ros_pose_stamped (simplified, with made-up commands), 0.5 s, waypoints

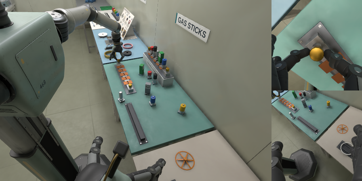R 422 -272 462, 25 77 -58, 91 -39 -13, 126, tips 0 -75 145, 23 74 147, 0 74 147, -23 74 147. L 247 809 73, 2 0 -100, 91 -41 2, 24, tips 0 22 144, 23 -79 145, 0 -20 146, -23 -78 145. Base. Camera 450 -425 798, -3 75 -67, 100 4 0
right_pose: {position: {x: 0.4221, y: -0.2719, z: 0.4625}, orientation: {x: -0.757, y: -0.466, z: -0.348, w: 0.297}}
right_gripper: {position: 0.1261}
right_thumb: {thumb_x: 0.0000, thumb_y: -0.0753, thumb_z: 0.1451}
right_index: {index_x: 0.0230, index_y: 0.0736, index_z: 0.1467}
right_middle: {middle_x: 0.0000, middle_y: 0.0736, middle_z: 0.1467}
right_ring: {ring_x: -0.0230, ring_y: 0.0736, ring_z: 0.1467}
left_pose: {position: {x: 0.2469, y: 0.8092, z: 0.0728}, orientation: {x: 0.840, y: 0.542, z: 0.007, w: 0.005}}
left_gripper: {position: 0.0243}
left_thumb: {thumb_x: 0.0000, thumb_y: 0.0220, thumb_z: 0.1442}
left_index: {index_x: 0.0230, index_y: -0.0791, index_z: 0.1449}
left_middle: {middle_x: 0.0000, middle_y: -0.0200, middle_z: 0.1463}
left_ring: {ring_x: -0.0230, ring_y: -0.0777, ring_z: 0.1453}
base: {forward: 0.0000, left: 0.0000, turn_left: 0.000}

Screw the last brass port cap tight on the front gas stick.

right_pose: {position: {x: 0.4220, y: -0.2729, z: 0.4623}, orientation: {x: -0.757, y: -0.465, z: -0.348, w: 0.298}}
left_pose: {position: {x: 0.2468, y: 0.8088, z: 0.0729}, orientation: {x: 0.567, y: 0.823, z: 0.004, w: 0.007}}
left_gripper: {position: 0.0314}
left_thumb: {thumb_x: 0.0000, thumb_y: 0.0255, thumb_z: 0.1440}
left_index: {index_x: 0.0230, index_y: -0.0877, index_z: 0.1404}
left_middle: {middle_x: 0.0000, middle_y: -0.0236, middle_z: 0.1458}
left_ring: {ring_x: -0.0230, ring_y: -0.0862, ring_z: 0.1408}
base: {forward: -0.0002, left: 0.0003, turn_left: 0.000}
